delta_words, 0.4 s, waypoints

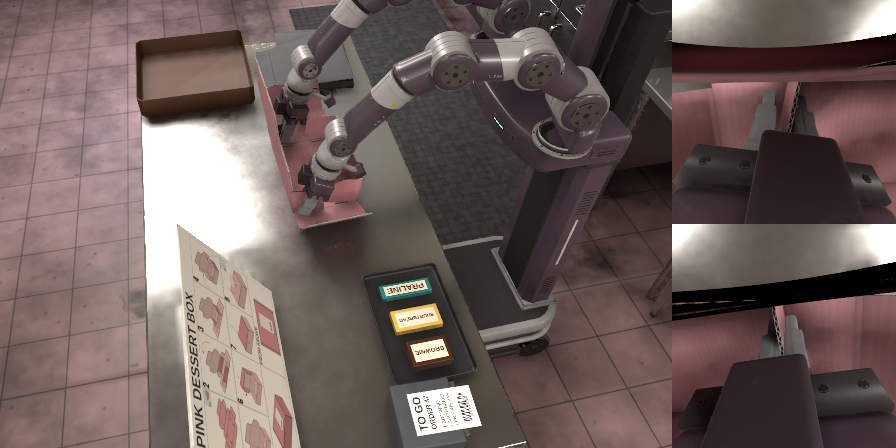R -125 1052 1209, -29 95 -9, -31 0 95, 6. L -63 1055 967, -37 93 -2, -8 -1 100, 20. Base. Camera 1086, 1 76 65, 100 -1 0

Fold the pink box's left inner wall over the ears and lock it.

R left 1 down 1 away 1 tipleft 1 close 6 L right 3 up 20 away 1 tipaway 1 ccw 3 tipleft 1 open 1 B500499500
